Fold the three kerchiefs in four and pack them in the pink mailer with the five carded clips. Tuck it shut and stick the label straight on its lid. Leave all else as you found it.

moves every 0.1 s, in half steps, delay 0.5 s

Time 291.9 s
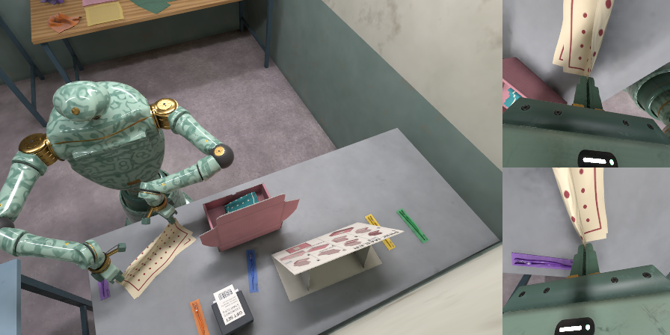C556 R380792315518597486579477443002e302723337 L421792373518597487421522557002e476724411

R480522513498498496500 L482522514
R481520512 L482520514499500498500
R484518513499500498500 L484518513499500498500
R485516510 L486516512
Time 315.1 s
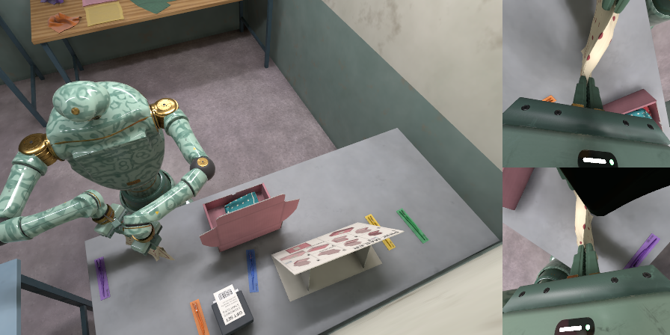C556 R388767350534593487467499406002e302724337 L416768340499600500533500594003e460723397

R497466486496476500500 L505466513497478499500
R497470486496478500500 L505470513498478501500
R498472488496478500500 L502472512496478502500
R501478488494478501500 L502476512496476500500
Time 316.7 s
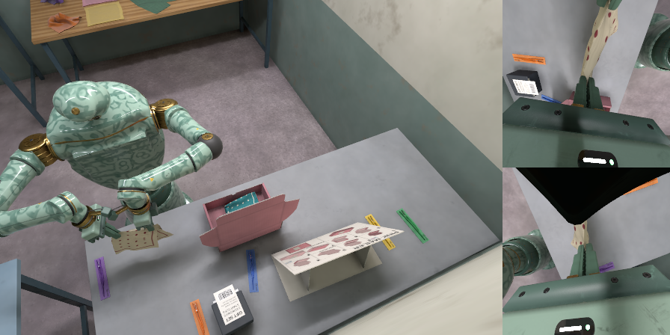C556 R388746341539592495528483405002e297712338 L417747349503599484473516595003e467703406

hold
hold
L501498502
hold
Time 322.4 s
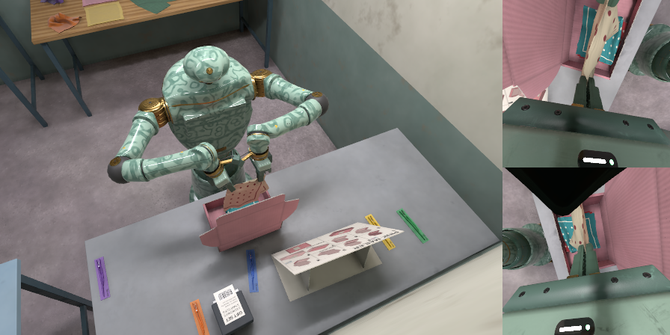C556 R485746387541591495537479410002e393712387 L513746399507598480462521590003e565701455

R508514464483500493500 L507514465483500493500
R508516467483500493500 L509516466483500493500
R509516470483500493500 L509516470483500493500
R509518473485500492500 L509518473484500495500
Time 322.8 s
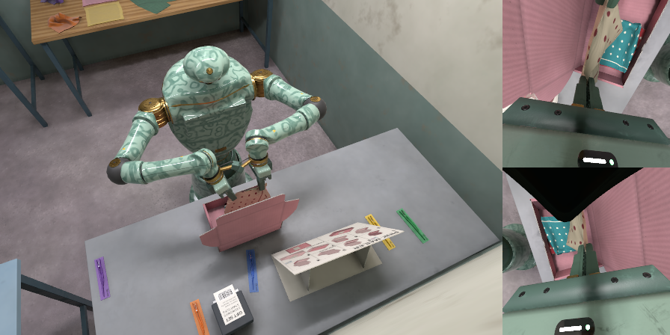C556 R486748377545588485536467413002e392713387 L515748389511594469464533587003e563704453

R510522475486500494500 L510522475486500494500
R510526477488500495500 L510526475487500496500
R511526478488500495500 L509526478487500496500
R510528479486500494500 L508528480487500496500
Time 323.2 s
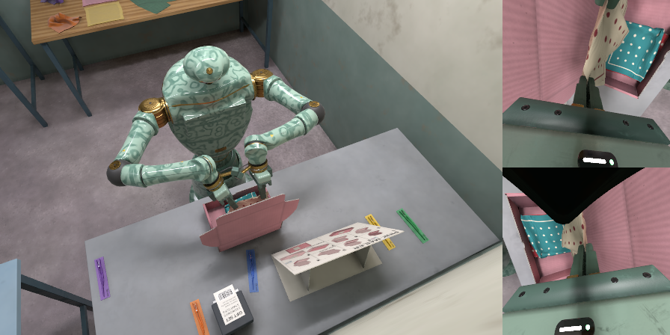C556 R488751370549584475534455417002e391716387 L516751381516589458466545583003e562708451

R507526483486500494500 L508528485487500496500
R505528488488500495500 L505528488488500495500
R503526494 L505526493
R503526496 L502526495
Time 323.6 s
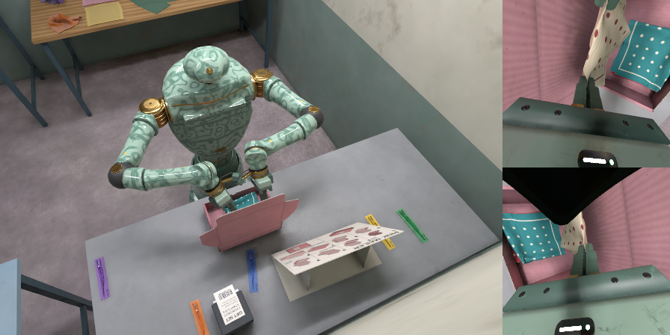C556 R490756365552579467532446422002e391720387 L518756376519584450468554578003e563713450

R501524497 L501524497
R500524500 L500524500
R500514500 L500514500
hold
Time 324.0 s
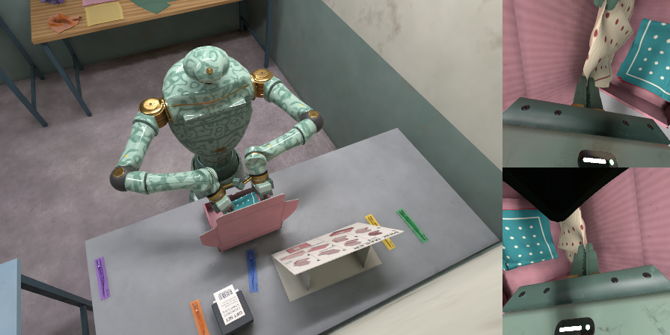C556 R492763361555574460530438427002e390726387 L520763373522579443470561573003e563719450

hold
hold
hold
hold
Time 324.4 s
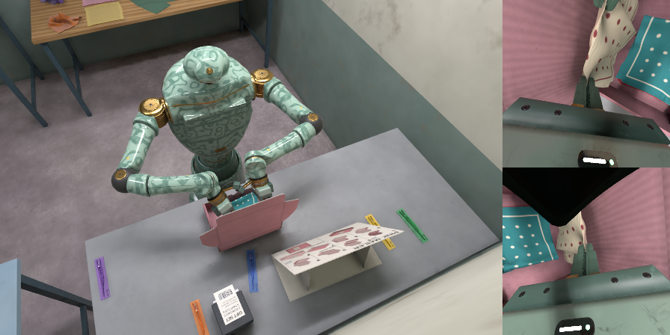C556 R492767361555574460530438427002e390728387 L520768372522579443470561573003e563722450

hold
hold
hold
hold
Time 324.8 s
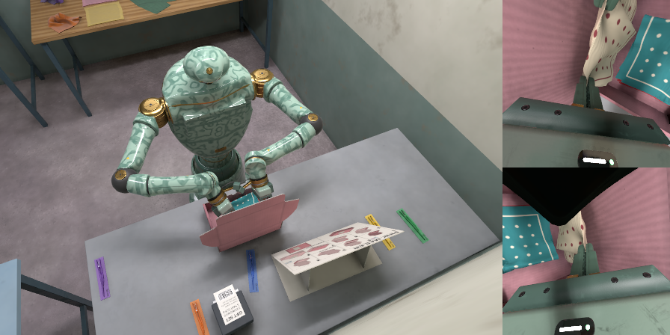C556 R492767361555574460530439427002e390728387 L520768372522579443470561573003e563722450

hold
R500512500 L500512500
R498524501503500501500 L501522502501500502500
R499528503505500502500 L499528503504500503500
R498524505505500502500 L498524505505500502500
R494522514508500503500 L494522514508500503500
R490520523512500505500 L490520523512500505500
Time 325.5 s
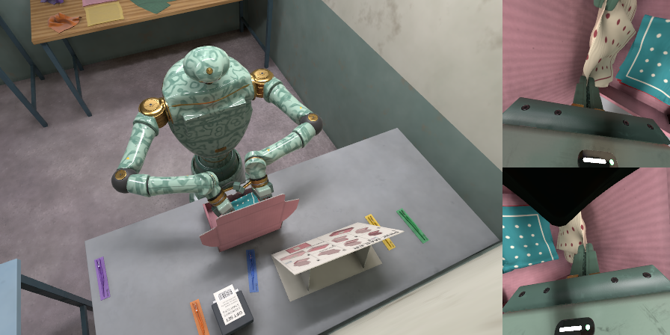C556 R492767361555574460530438427002e390729387 L520768372522579443470561573003e563723450

R489518526513500507500 L490518528514500506500
R490520528514500506500 L490518528514500506500
R488520529517500507500 L490520528516500505500
R488518529517500507500 L488520529517500507500
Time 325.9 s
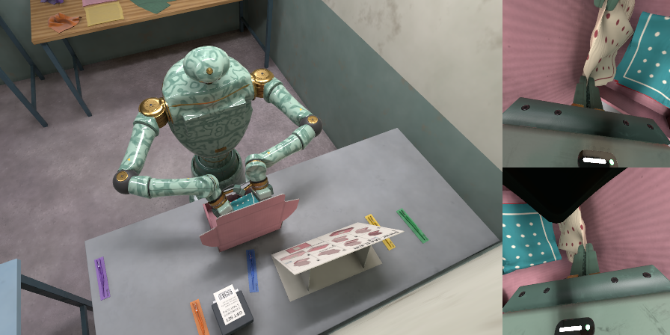C556 R492772361554575463531441425002e391731387 L520773373521581445469559575003e563725449

R488518529515500508500 L486518530517500507500
R488520529515498508500 L488518529517500507500
R488520529515498508500 L490520528514500506500
R489522526514500506500 L489520526514500506500
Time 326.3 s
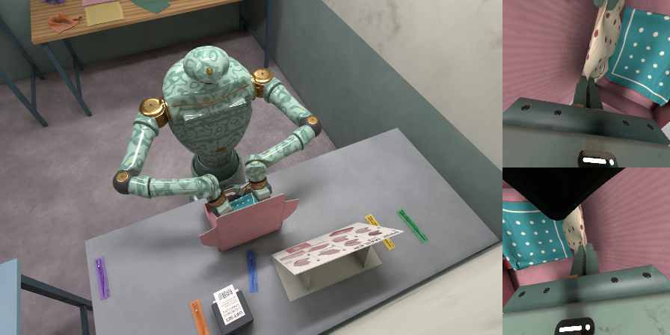C556 R490777366551580470532449420002e390732387 L518777378518586452467551580003e563726450

R489522526514500506500 L489520526514500506500
R489522526514500506500 L489522526514500506500
R488522524514500506500 L490524525514500506500
R490522525514500506500 L490524525514500506500
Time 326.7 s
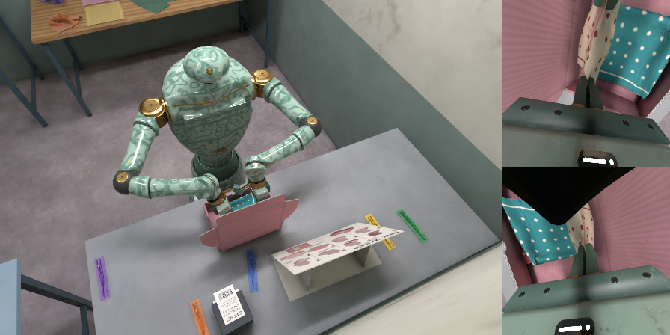C556 R487781372547586479535460415002e390732387 L515781384513592463465539585003e563726450

R490522523514500506500 L490522525514500506500
R490522525514500506500 L490520525514500506500
R490522523512500505500 L490520525513500504500
R490520523512500505500 L490520525512500505500
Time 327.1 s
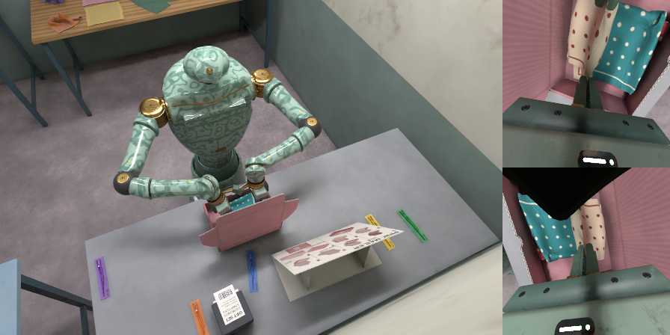C556 R485785378543589489536471411002e390734387 L513786389509596472464529589003e563728450

R490520523512500505500 L490520523512500505500
R490518523512500505500 L490518523512500505500
R490518523511500503500 L491518522511500503500
R491516522511500503500 L491516522511500503500
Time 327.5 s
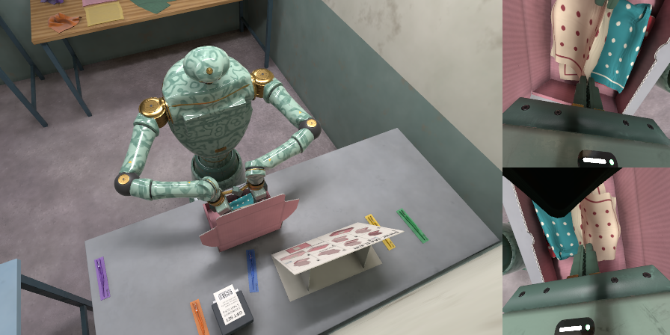C556 R482791383539592499537483409002e390736388 L511791395505599484463517591003e563730450

R492516520509500504500 L492514520509500504500
R493514517509498504500 L493514517509500504500
R494512514 L494512514
R495508512504500503500 L495508512503500501500
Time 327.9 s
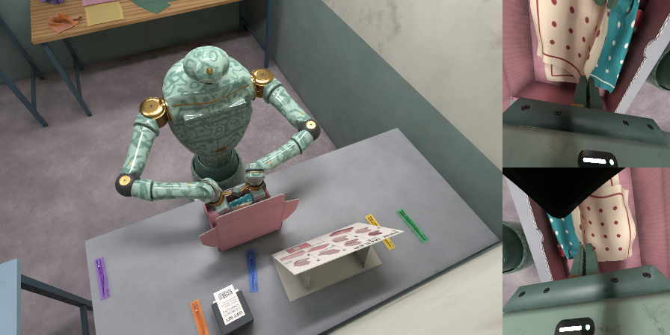C556 R480795388536593506538492408002e389738388 L509795400501600492462508592003e563732450

R496504509 L497504508503500501500
hold
hold
hold
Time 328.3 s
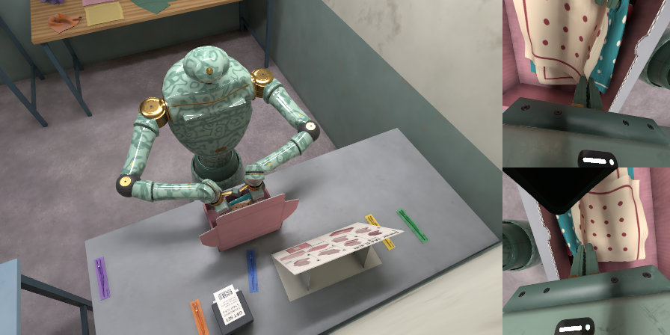C556 R479798392534593513538499408002e389740389 L507799404499600498462501593003e563734450

hold
R500498500500500500521 L498498501500500500521
R500494500 L500494500
R497484499 L503484501
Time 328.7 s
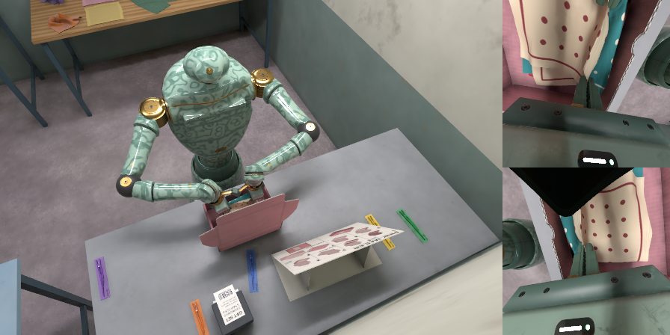C556 R478799393533593514538500407002e389740389 L507799405498600499462500593003e563734450

R495472498 L504472503
R495460498 L506458503
R494452497 L505452502
R499446494 L505446497
R503444492 L503444494
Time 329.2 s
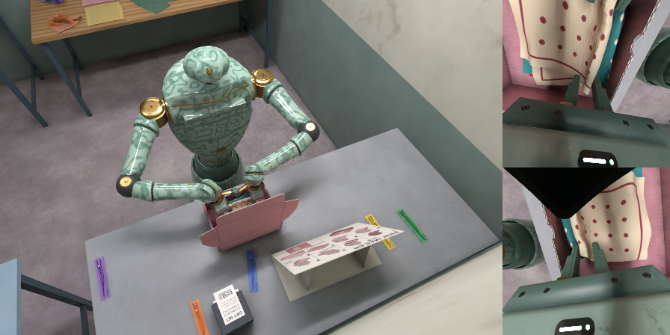C556 R478798393533593514538500407023e389740389 L507799405498600500462500593024e563734450

R504442491 L503442489
R503440489 L505440488
R502440490 L504440491
R500442491 L506440495
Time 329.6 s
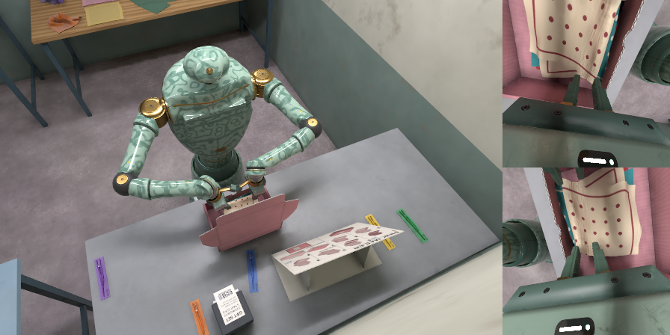C556 R477790393533593514538500407023e388736388 L508790405498600499462500593024e564729451

R496442493 L507442496
R496444493 L508446498
R496466497 L504466500
hold
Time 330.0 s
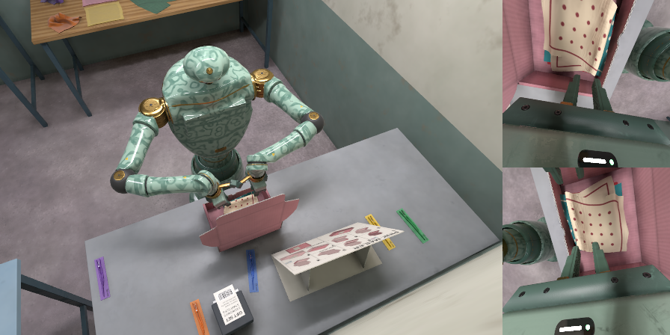C556 R478776390533593514538500407023e389728387 L509776403498600499462500593024e564719450

R500498500
hold
hold
hold
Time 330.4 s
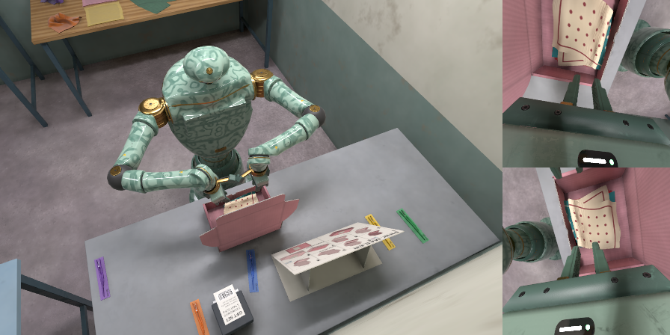C556 R478766389533593514538500407023e389723387 L510766402498600499462500593024e564713451

L499518485496500497503
L497536468493500495504
L496544462490500494500
L499542462490500494500
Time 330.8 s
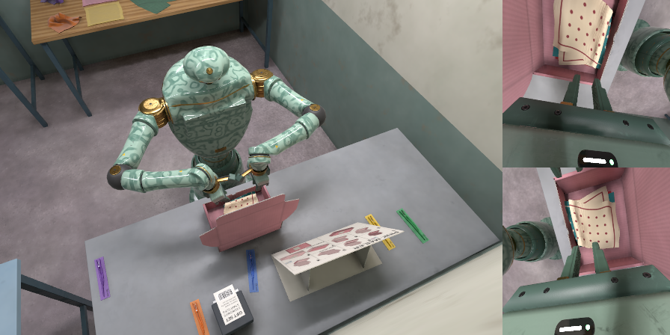C556 R477765389533593514538500407023e389723387 L510766402498600499462500593024e564712451

L500542466491500496500
L501542468491500496504
L503540471492500497500
L504538473494500497500
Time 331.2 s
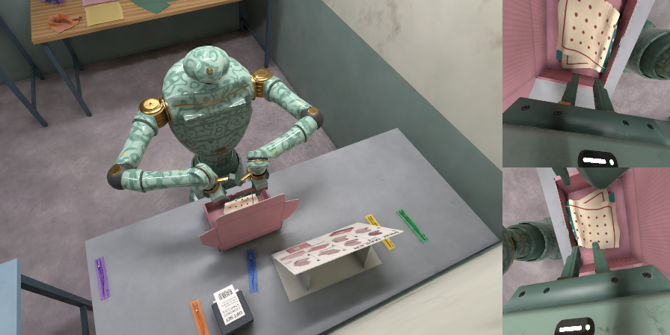C556 R477765389533593514538500407023e389723387 L510772397501600496462504592028e562716449

L504538473495500498500
L502538474495500498503
L504536478495500498500
L505536479495500498500
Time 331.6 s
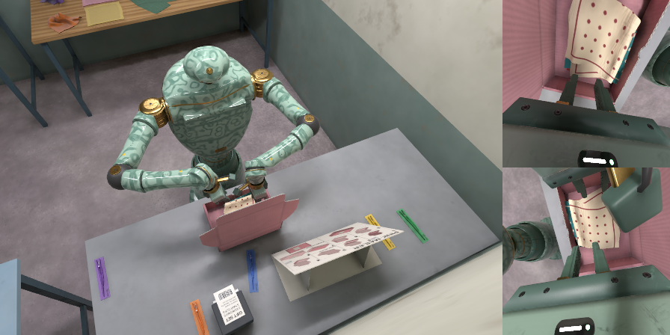C556 R477765389533593514538500407023e389723387 L510779391504599491462510592032e559721447

L505536479495500498500
L503532480495500498500
L503520489
hold
